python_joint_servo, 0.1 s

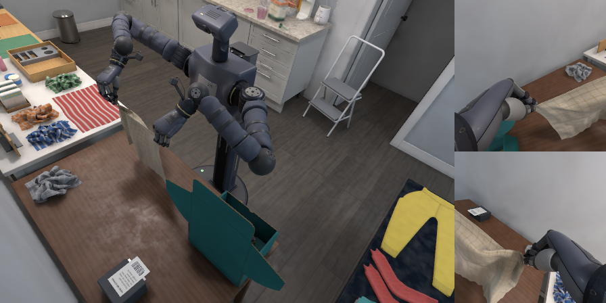R joints 130 61 -108 127 80 -57 65, 488 -154 372, 13 24 -96, 96 19 18, 0, tips 15 44 125, 21 52 126, 5 46 125, -13 47 122, -28 49 110. L joints 84 50 -52 128 69 -96 76, 476 146 373, 9 -25 -96, -100 -4 -8, 0, tips 15 -48 124, 25 -50 126, 3 -48 125, -13 -47 121, -27 -49 109. Torso joints 705. Base. Camera 868 768 1057, -55 -44 -71, -70 71 11
right.servo_j([2.262, 1.062, -1.882, 2.213, 1.399, -0.993, 1.139])
right.gripper.move(0.000)
right.move_thumb(0.015, 0.044, 0.125)
right.move_index(0.021, 0.052, 0.126)
right.move_middle(0.005, 0.046, 0.125)
right.move_ring(-0.013, 0.047, 0.122)
right.move_little(-0.028, 0.049, 0.110)
left.servo_j([1.469, 0.876, -0.908, 2.230, 1.206, -1.667, 1.319])
left.gripper.move(0.000)
left.move_thumb(0.015, -0.048, 0.124)
left.move_index(0.025, -0.050, 0.126)
left.move_middle(0.003, -0.048, 0.125)
left.move_ring(-0.013, -0.047, 0.121)
left.move_little(-0.027, -0.049, 0.109)
torso.move(0.705)
base.move(0.000, 0.000, 0.000)

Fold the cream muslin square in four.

right.servo_j([2.207, 1.076, -1.879, 2.150, 1.383, -0.873, 0.928])
right.move_thumb(0.018, 0.070, 0.114)
right.move_index(0.020, 0.035, 0.119)
right.move_middle(0.005, 0.041, 0.122)
right.move_ring(-0.013, 0.048, 0.122)
right.move_little(-0.027, 0.049, 0.109)
left.servo_j([1.464, 0.840, -0.929, 2.149, 1.164, -1.641, 1.269])
left.move_thumb(0.018, -0.068, 0.114)
left.move_index(0.020, -0.037, 0.120)
left.move_middle(0.005, -0.042, 0.122)
